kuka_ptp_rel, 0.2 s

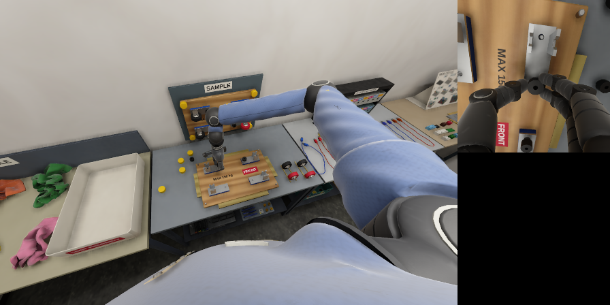R joints 76 29 -101 105 -76 -17 158, 654 -73 62, 1 0 -100, 99 12 0, 18, tips 0 -21 177, 15 18 177, -15 21 178. Torso joints 857. Camera 130 -22 865, 60 -13 -79, -22 -98 0

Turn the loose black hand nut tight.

PTP_REL {A1 1.21, A2 -0.23, A3 -1.89, A4 0.11, A5 1.55, A6 0.76, A7 -0.58}
GRIP(21.1)
SET_thumb({thumb_x 0.0, thumb_y -3.1, thumb_z 0.0})
SET_index({index_x 0.0, index_y 3.2, index_z -0.9})
SET_middle({middle_x 0.0, middle_y 3.2, middle_z -0.8})
SET_torso({t1 1.2})
